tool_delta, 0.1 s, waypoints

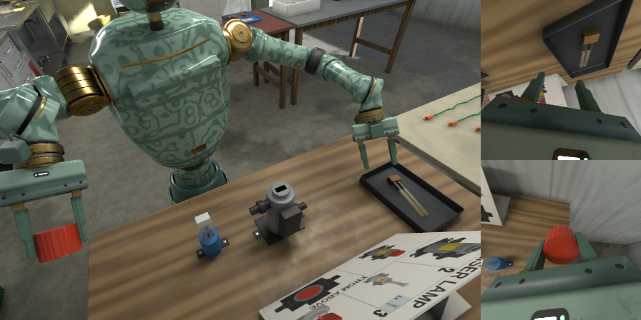R -316 333 183, 21 68 -70, -76 -34 -56, 54. L 359 524 494, 16 77 -61, 95 -29 -11, 60. Base. Camera 637, -6 70 72, 100 8 0

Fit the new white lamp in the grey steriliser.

R500500500500500500490 L460453486498498533500 B500500500
